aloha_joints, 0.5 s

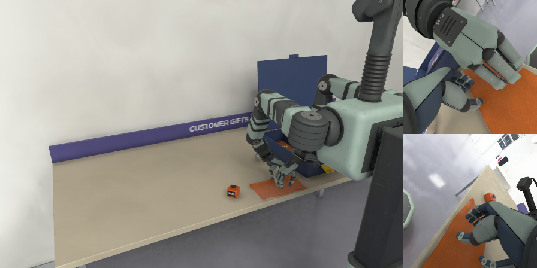R joints 102 -9 5 102 -34 9 -78, 374 -5 38, -1 1 -100, 9 100 1, 34, tips 12 16 105, 18 63 105, 3 63 105, -11 63 102. L joints 97 -12 2 76 -37 -12 -71, 453 -14 36, -1 1 -100, 8 100 1, 33, tips 13 -17 104, 18 -63 105, 3 -63 105, -10 -63 102. Torso joints 831. Base. Camera -546 845 813, 83 -38 -40, -42 -91 -1
[1.685, -0.214, 0.028, 1.326, -0.642, -0.213, -1.245, 0.41, 0.013, -0.017, 0.104, 0.018, -0.063, 0.105, 0.003, -0.063, 0.105, -0.010, -0.063, 0.102, 1.777, -0.162, 0.086, 1.786, -0.588, 0.162, -1.364, 0.42, 0.012, 0.016, 0.105, 0.018, 0.063, 0.105, 0.003, 0.063, 0.105, -0.011, 0.063, 0.102, 0.831, 0.000, 0.000, 0.000]

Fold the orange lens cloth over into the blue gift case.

[1.620, -0.211, 0.023, 1.262, -0.633, -0.216, -1.251, 0.41, 0.013, -0.016, 0.104, 0.018, -0.063, 0.105, 0.003, -0.063, 0.105, -0.010, -0.063, 0.102, 1.713, -0.159, 0.076, 1.727, -0.588, 0.162, -1.372, 0.42, 0.013, 0.016, 0.105, 0.018, 0.063, 0.105, 0.003, 0.063, 0.105, -0.011, 0.063, 0.102, 0.831, 0.000, 0.000, 0.000]
